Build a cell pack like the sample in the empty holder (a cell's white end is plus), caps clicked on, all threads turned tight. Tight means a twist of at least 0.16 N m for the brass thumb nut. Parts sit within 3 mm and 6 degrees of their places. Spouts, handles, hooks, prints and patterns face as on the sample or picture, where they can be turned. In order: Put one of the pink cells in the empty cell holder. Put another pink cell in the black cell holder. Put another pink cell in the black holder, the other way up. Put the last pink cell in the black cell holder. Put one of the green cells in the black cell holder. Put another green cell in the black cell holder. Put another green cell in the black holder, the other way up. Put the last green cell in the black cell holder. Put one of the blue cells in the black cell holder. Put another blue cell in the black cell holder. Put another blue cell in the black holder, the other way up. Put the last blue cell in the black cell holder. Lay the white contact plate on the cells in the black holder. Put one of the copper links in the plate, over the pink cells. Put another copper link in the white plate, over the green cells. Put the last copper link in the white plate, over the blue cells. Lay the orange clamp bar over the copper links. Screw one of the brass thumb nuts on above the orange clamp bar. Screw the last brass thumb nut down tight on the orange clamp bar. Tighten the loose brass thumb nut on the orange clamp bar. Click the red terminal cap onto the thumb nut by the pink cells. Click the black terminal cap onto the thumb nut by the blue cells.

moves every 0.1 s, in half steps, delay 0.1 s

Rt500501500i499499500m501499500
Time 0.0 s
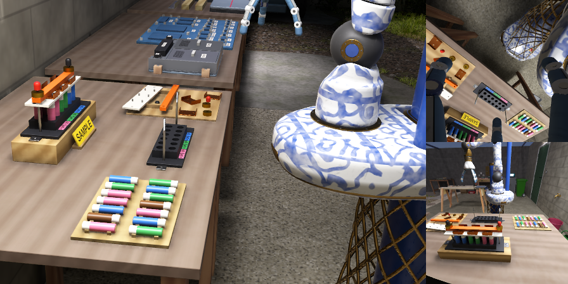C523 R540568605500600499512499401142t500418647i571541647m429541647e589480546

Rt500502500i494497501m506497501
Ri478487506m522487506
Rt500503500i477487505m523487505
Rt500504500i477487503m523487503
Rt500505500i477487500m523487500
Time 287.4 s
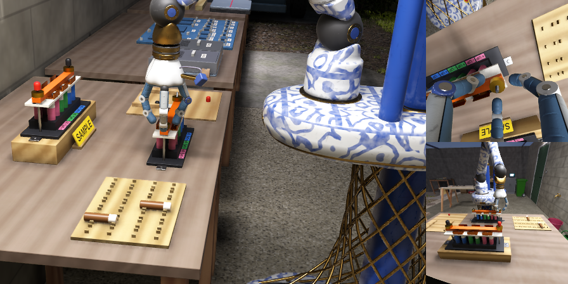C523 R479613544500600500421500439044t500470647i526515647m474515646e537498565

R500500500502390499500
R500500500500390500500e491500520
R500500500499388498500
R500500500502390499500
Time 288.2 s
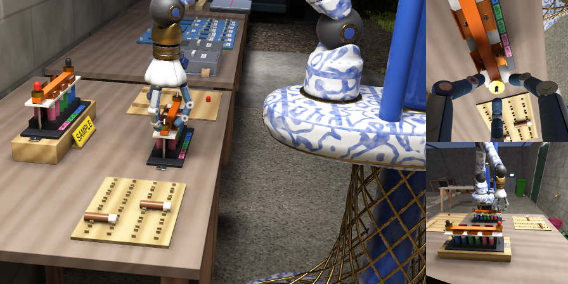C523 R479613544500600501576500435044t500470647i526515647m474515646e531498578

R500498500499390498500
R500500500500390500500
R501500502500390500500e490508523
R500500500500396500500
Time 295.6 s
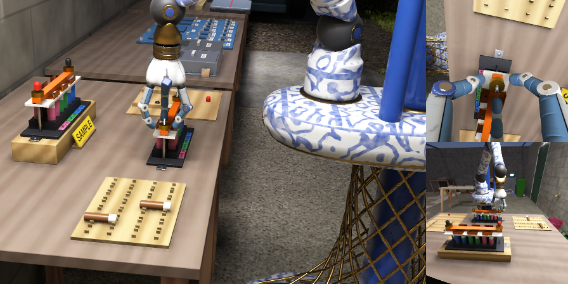C523 R479613544500600500403500525044t500470647i526515647m474515646e540498560

R500500500500394497500
R500500500499394498500
R500500500500394500500
R501500502502396499500
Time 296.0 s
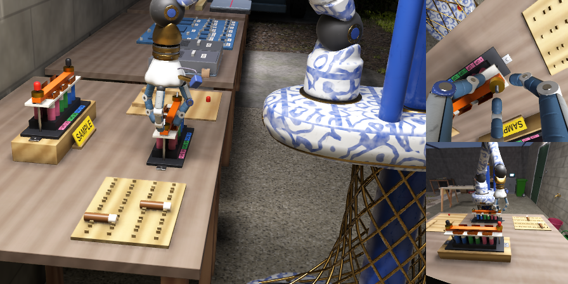C523 R479613544500600500414500448044t500470647i526515647m474515646e537498566

R501500502502396499500
R500500500500394497500e491500520
R502500499500394497500
R502500499500394500500
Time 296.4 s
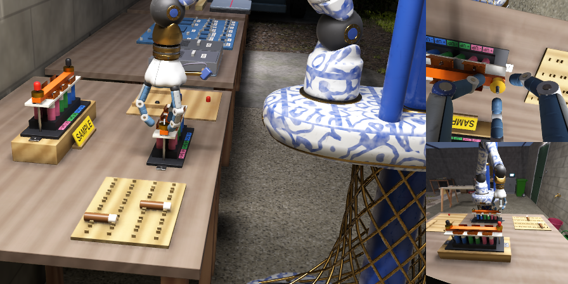C523 R479613544500600500476500403044t500470647i526515647m474515646e534498571

R500500500500396500500
R500500500500396500500
R500500500502396499500
R501500502502396499500
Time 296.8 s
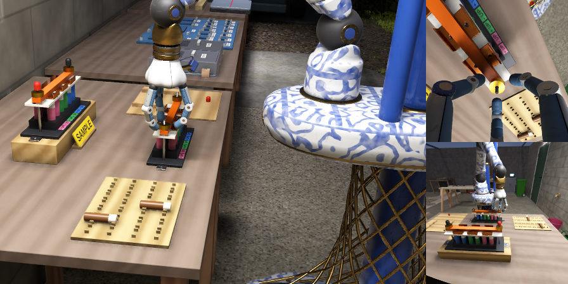C523 R479613544500600500552500414044t500470647i526515647m474515646e532498576

R500500500500396500500
R500498500499396498500
R500498500500396497500e489504522
R500500500500394500500
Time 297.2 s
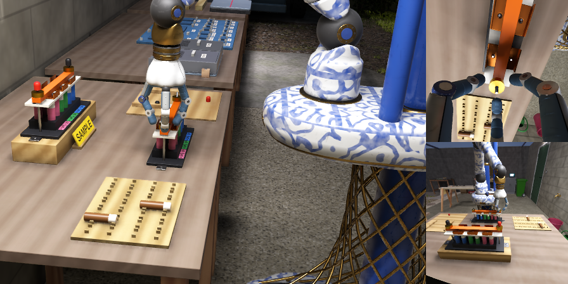C523 R479613544500600500597500475044t500470647i526515647m474515646e529499582

R502502499500394500500
R501500502500402500500
R500500500500438500500
R500500500500478500500
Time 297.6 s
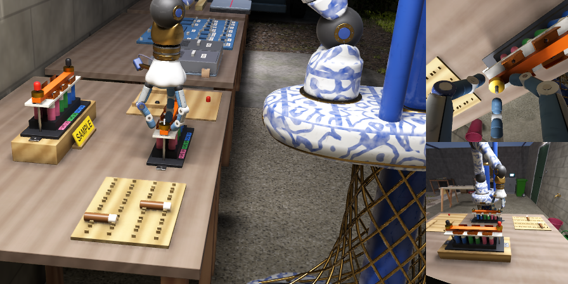C523 R479613544500600500591500542044t500470647i526515647m474515646e527501586

hold
hold
Rt500504500i498498500m502499500
R500502500500502500500t500506500i496497500m504498500
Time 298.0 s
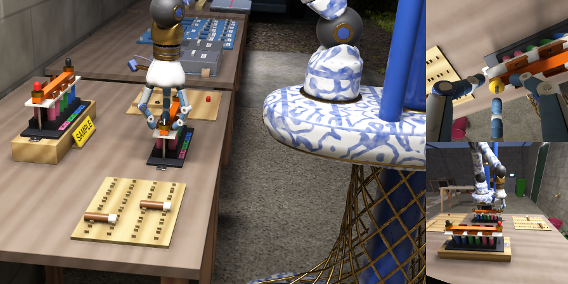C523 R479613544500600500586500550044t500471647i526515647m474515646e527501587

Rt500506500i496497500
R500500500500502500500t500506500i495498500m504498500
Rt500506500i495498500m504498500
R500500500500508500500t500506500i495498500m504498500
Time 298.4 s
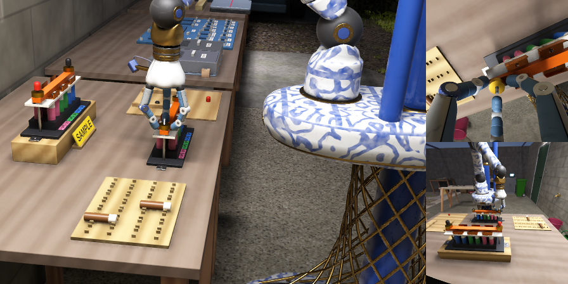C523 R479613544500600500587500549030t500480647i520512647m479512646e527501587

R500500500500546500500t500506500i495497500m504498500
R501500502500584500500t500500499i496497500m504498500
R501500502500602500500i495497500m504498500
R501500502500606500500t500500499i500500499m504498500
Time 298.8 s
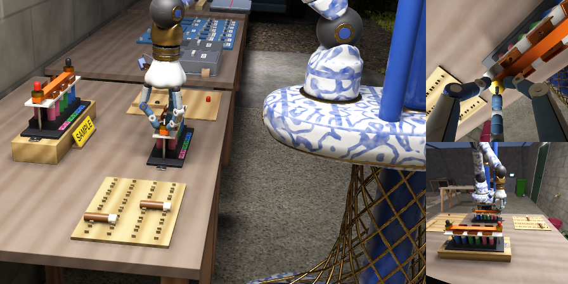C523 R479613544500600500600500500023t500480647i516509647m483510647e528500583

R500500500498608501500t500506498i496498497m503498498
R500500500498608501500t500511496i489494494m509494495
R500498500500606500500t500516494i483490491m515490491
R500498500500604500500t500515493i483490490m516490490
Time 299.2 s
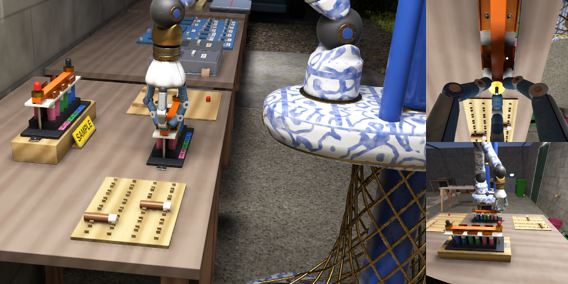C523 R479613544500600499576500435020t500482646i515509646m484510646e531499579

R500498500501604502500t500515493i484489491
R500498500500604500500
R500498500500608500500m516489491
R501498502500606500500e516498469
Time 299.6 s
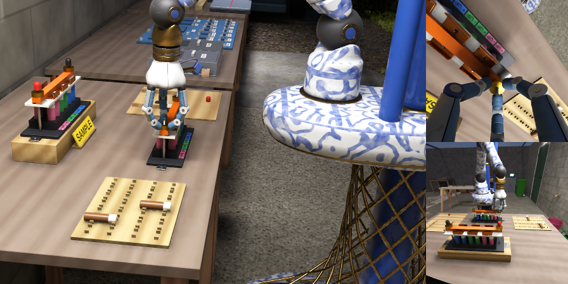C523 R479614543500600500508500400019t500483647i514509646m485510646e533498573

R501498502498608501500
R498498501500604503500
R500498503501606502500
R501498502500606500500
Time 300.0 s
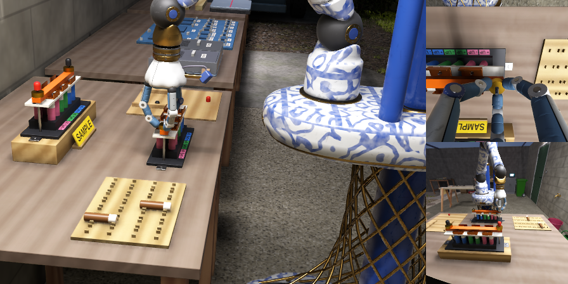C523 R479614543500600500435500424019t500483647i515509646m485510646e536498567

R500498500498606501500
R501498502498606501500
R501498502498606501500
R500498503500606500500m515488490
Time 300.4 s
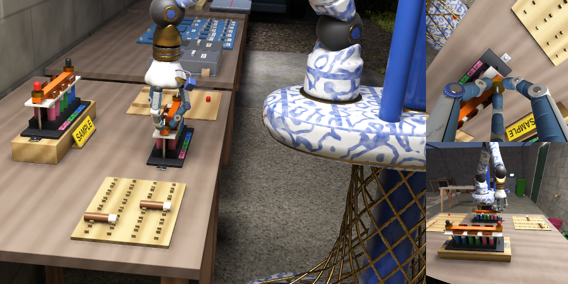C523 R479614543500600500400500504019t500483647i515509646m485510646e539498561

R500498500501606502500
R500498500500604503500
R501496502500608503500
R500496503498608501500e515508465
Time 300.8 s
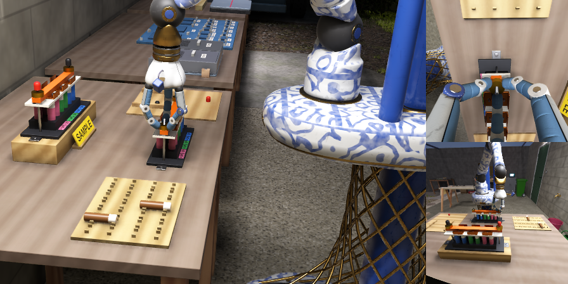C523 R479614543500600500433500574019t500482647i515509646m485509646e541500555

R498498501498604501500
R500498500500606503500
R500496500501606502500
R500496500500606500500
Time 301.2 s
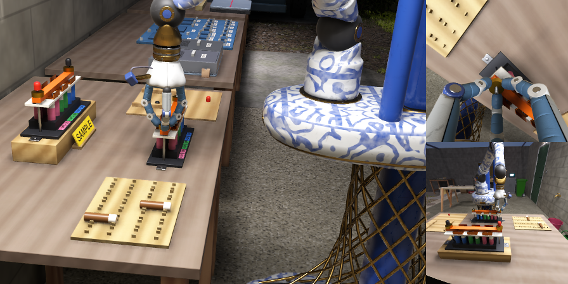C523 R479614543500600500506500600019t500482647i514509646m485509646e544502547

R500496500498604501500
R500496500500606503500i486488491
R500496500500606503500
R500496500498604501500
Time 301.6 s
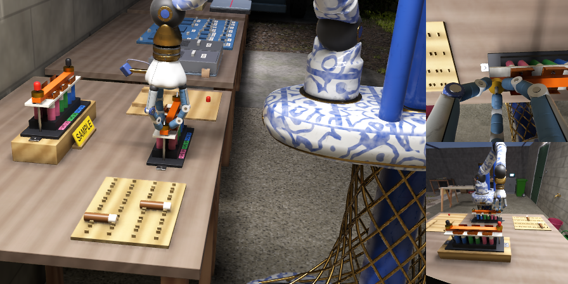C523 R479614543500600500575500566019t500482647i514509646m484509646e547506541

R500496500498606501500
R498496501498600501500
R498496501500564500500
R498496501500522500500
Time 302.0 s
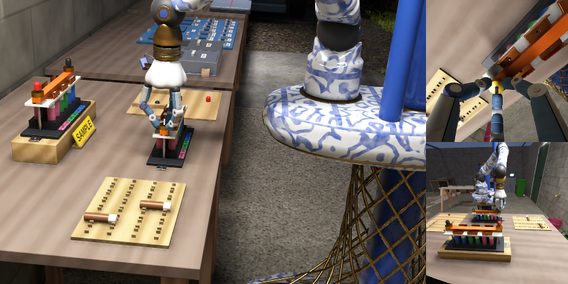C523 R479614543500600500600500509019t500482647i515509646m485509646e548509536

hold
Rm515487490
R500500500500500500500
hold
hold
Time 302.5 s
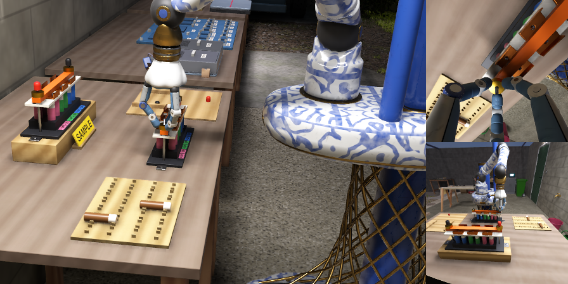C523 R479615543500600500600500504019t500482647i515509646m485509646e548510535

hold
R498496501t500513494i487489492m513489492
Rt500505498i495495497m505495497
R498496501t500499500i501500500m499500500
R498496501501498502500t500499500i501500500m499500500
R498496501501488502500t500498500i501500500m499500500
R500496503500472500500t500498500i501500500m499500500
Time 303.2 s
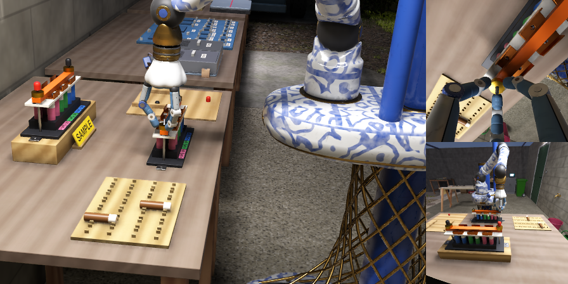C523 R479614543500600500600500505023t500481647i517510647m483510647e549509535

R500496503500442497500t500495500i504502500m497502500
R500498500502414499500t500491499i509505499m491506499
R500500500502400499500t500492500m492505500
R502500499502396499500i506503500m495503500
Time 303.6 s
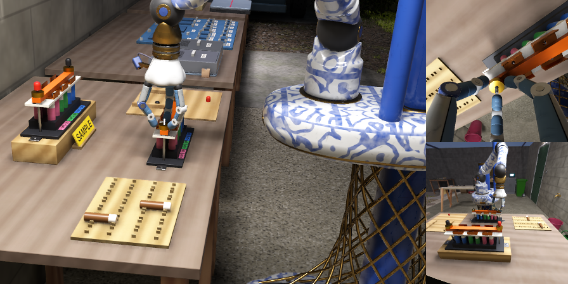C523 R479613543500600500586500551036t500474647i522513647m477513646e547505541

R500500500502400499500t500498500
R501500502502400499500
R500500500500398497500
R500500500500398497500e489490527
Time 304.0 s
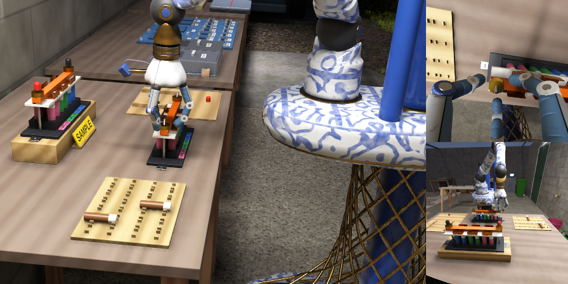C523 R479613543500600501536500593044t500470647i526515647m474515646e545503546

R500500500500398500500
R501500502500398500500
R501498502500400497500
R500500500500398497500
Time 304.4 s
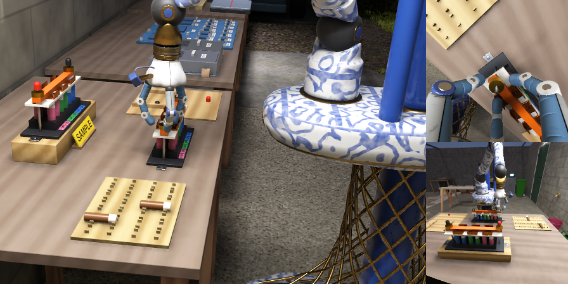C523 R479613544500600500453500588044t500470647i526515647m474515646e542500554

R500500500502398499500
R500500500502398499500
R500500500502398499500
R500500500499406498500e491496520
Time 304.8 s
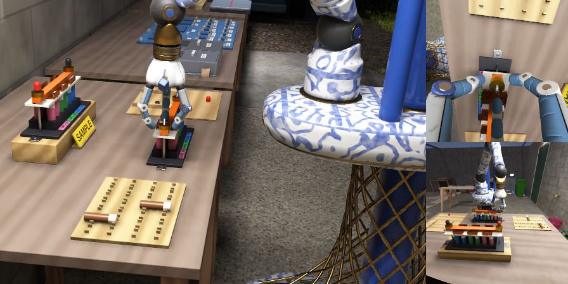C523 R479613544500600500409500541044t500470647i526515647m474515646e540499558

R500500500499442498500
R500500500500478500500
hold
hold
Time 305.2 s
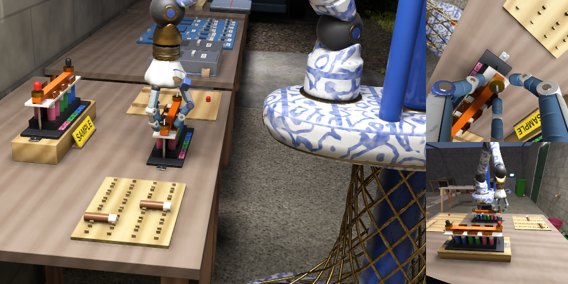C523 R479613543500600500400500496044t500470647i526515647m474515646e539498561

Rt500503500i497498500m502499500
Rt500505500i495497500m504498500
R501502502500502500500t500505500
Rt500505500i495497500m504497500
R500500500t500505500i495497500m504497500
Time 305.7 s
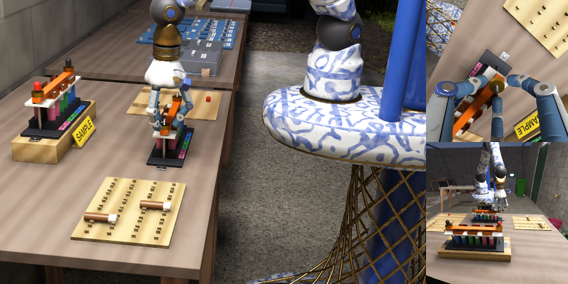C523 R479614544500600500400500497036t500475647i522513647m477514646e539498561

R500500500500508500500t500505500i495497500
R500500500500544500500t500505500i495497500m504498500
R500498500500584500500t500505500i495497500m504498500
R500498500498602501500t500500499i499500499m504498500
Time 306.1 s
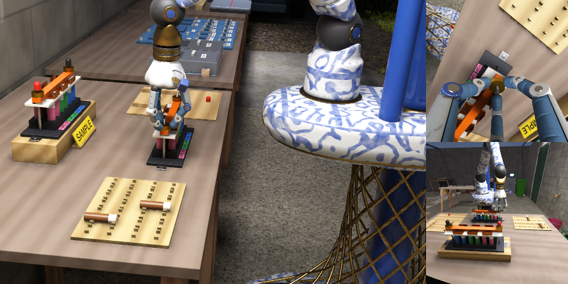C523 R479614544500600500402500520024t500481647i517509647m482511646e540499558

R500500500498604501500t500500499m504498500
R498500501498604501500t500504499i494497498m502498499
R500500500500604503500t500511497i487493495m508495496
R500498500501604502500t500516494i482490491m514491492
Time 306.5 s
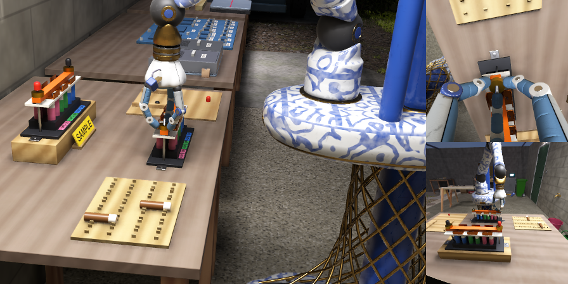C523 R479614544500600500444500583022t500480647i516509647m484509647e542500553

R498500501500606500500t500517492i481489489m516490490
R498500501498606501500
R498500501500606503500
R498500501500604503500m514491491
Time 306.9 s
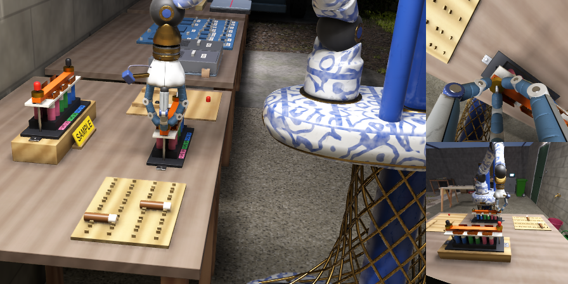C523 R479614543500600500519500598018t500482647i515507647m486509645e544503546

R498500501498604501500t500511495i486495493m508492495e514518463
R500504500498604501500t500502499i491499496m505495497
R500504500500606500500t500503499i490499496m506494497
R500504500500606500500t500504499i489498495m507492496
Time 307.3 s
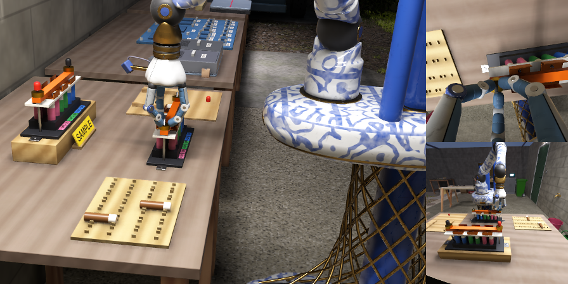C523 R479613544500600500576501565012t500488644i514503645m488511645e547505541

R500504500498598501500t500505498i487498494m507491495
R500504500500562500500i486498494m508489494
Rt500506497i485498493m508487493
R500504500500504500500t500507496i484497492m509486492
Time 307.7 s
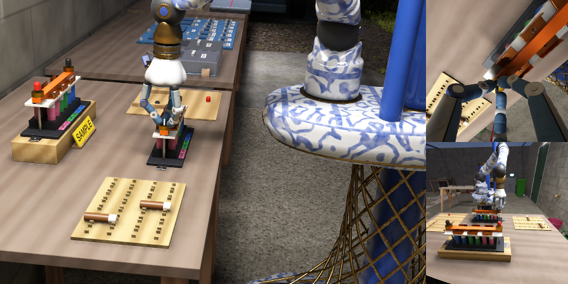C523 R479613544500600500600500504013t500488644i514502645m490514645e549509535

Rt500508496i483497492m510486492
Ri482496491m511485492
R500500500500500500500
hold
hold
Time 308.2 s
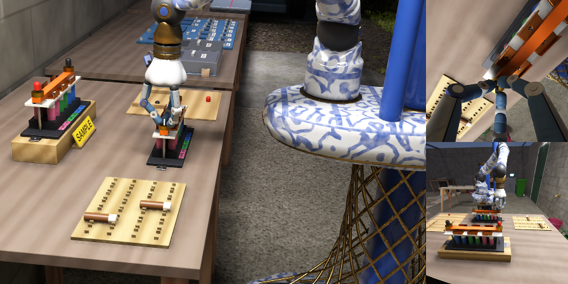C523 R479613544499600500600501503013t500488644i514501645m490514645e549509535

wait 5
Rt500509495i484495491m512488491
R500502500t500506497i487496493m509488493
R499504498t500496500i498503498m499494498
Rt500485502i510509501m488500501
R499504498t500482503i513511502m485502502
R500502500502490499500t500483502i513513502m484504502
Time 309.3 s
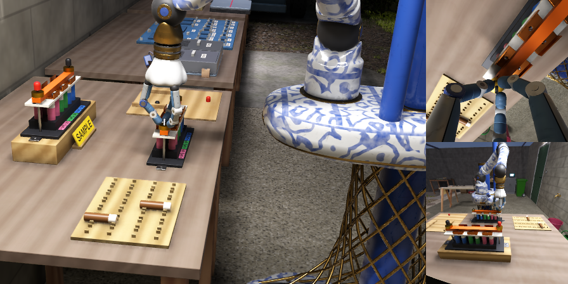C523 R479614543499600500600501503023t500480645i518506645m485513645e549509535

R501498502502474499500t500493501i506508501m491502501
R501496502502444499500t500499500i502504500m497500500
R500498500500418497500
R498500501500406497500
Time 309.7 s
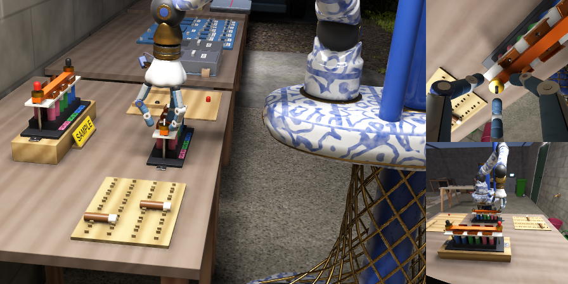C523 R479613544500600501597500525046t500469647i526515646m473515647e548508537

R498500501500404500500
R500500500500402500500
R502500499502402499500i499500500
R500500500502404499500
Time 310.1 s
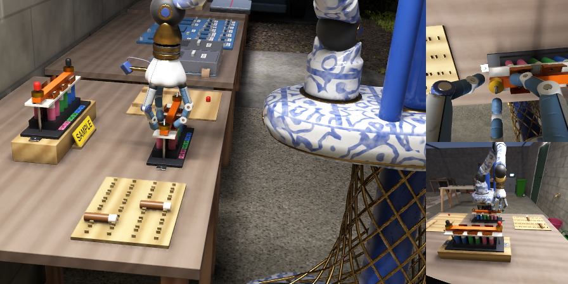C523 R479613544500600500557500582045t500470647i527515646m474515647e546504544

R500500500500404497500e489490524
R500500500500402497500
R500500500500410500500
R500500500500444500500
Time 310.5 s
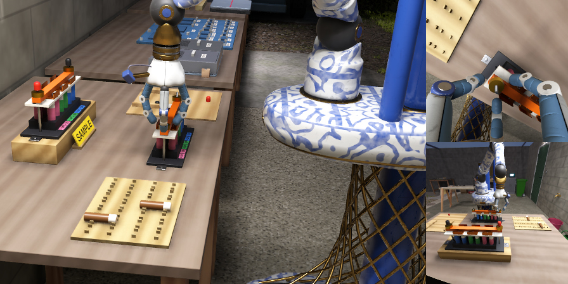C523 R479614543500600500480500598044t500470647i526515646m474515647e543501551

R501498502500480500500
hold
hold
R500502500t500503500i498498500m503499500
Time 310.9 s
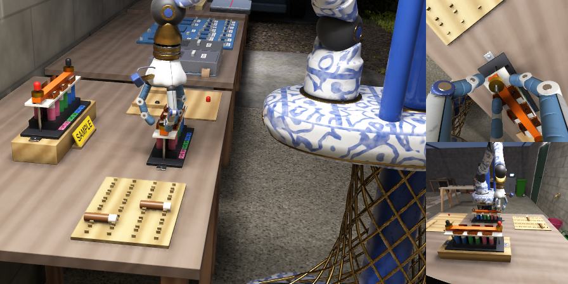C523 R479613544500600500464500593044t500470647i526515646m474515647e543500552

Rt500505500i496497500m504498500
R500502500t500505500m504498500
R500500500500502500500t500505500i496498500m504497500
Rt500505500i496498500m504497500
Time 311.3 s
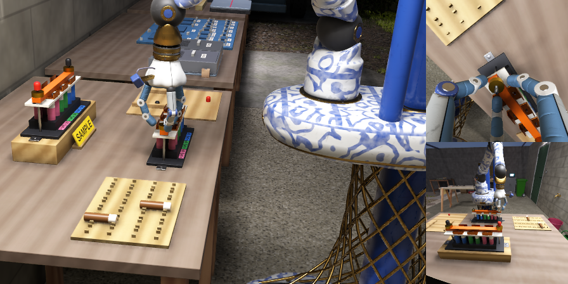C523 R479614543500600500464500593034t500476647i522513646m478513647e543500551

R500500500500506500500t500505500i496498500m504497500
R501500502500522500500t500505500i496498500m505498500
R500500500500540500500t500505500i496498500m505498500
R498500501498550501500t500501500i496498500m505498500
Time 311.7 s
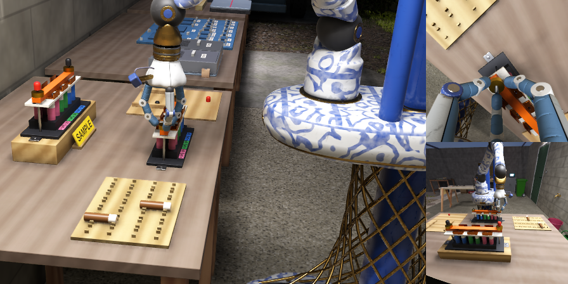C523 R479614543500600500480500598023t500481647i517510646m483510647e543501550

R498500501498552501500i496497500m502498500
R498500501498552501500t500505498i497498499m504497498
R500500500500552500500t500512495i491495495m510493494
R500500500500550500500t500515494i488495493m513490492
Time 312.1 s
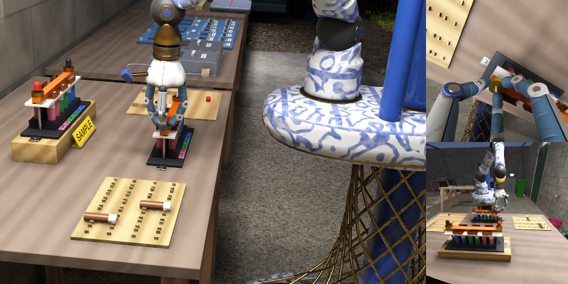C523 R479614543500600500518500598020t500481647i516507646m485511647e544502547

R500500500500550500500t500513494i487496493
R500500503500552500500t500513494i486497493m511487492
R500500503500552500500t500514493i484497492m512485491
R501500502501550502500t500512495i485500494m509484493
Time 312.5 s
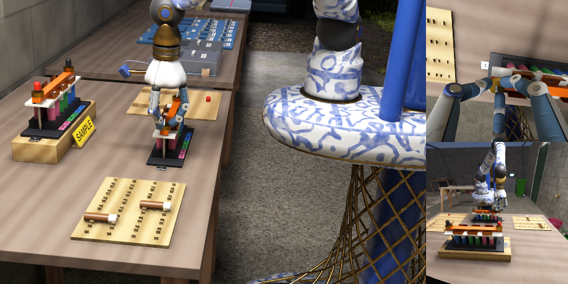C523 R479614543500600500554500584016t500484646i515504644m489512645e545504544

R500502500500548503500t500507497i493504499m502488497
R499504498500538500500t500503499i495500499m504493497
R497504500500526500500t500504498i495498498m505492496
R497506500500518500500t500505498i494497497m506491496
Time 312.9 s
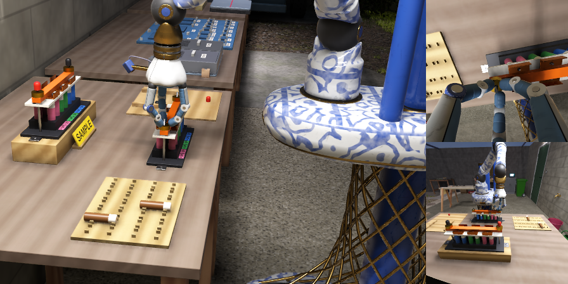C523 R479613543500600500575500566013t500487645i512506644m490512645e547505542

R498506501500516500500t500506498i492497497m507490495
R498506501500518500500t500506497i491496496m508489494
R498506501500520500500t500507497i490496495m509488494e501510486
R500506500500530500500t500508496i489495494m509487493
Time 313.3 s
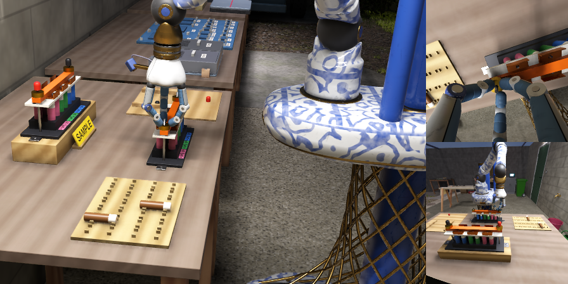C523 R479613544500600500583500555013t500487645i513505644m491513645e547505540

R499506498500542500500t500509496i487495494m510486492
R498506501500538500500t500510495i486495492m510485491
R498506501500524500500i484495492m511485491
R498506501500518500500
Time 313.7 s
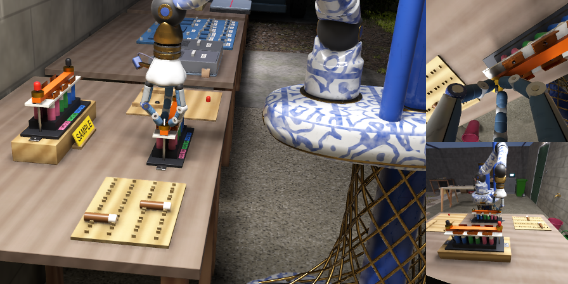C523 R479613543499600500594500533013t500488644i515503644m492514645e548507538

R498506501499518498500
R497506500499518498500
R499506498500518500500
R499506498500530500500
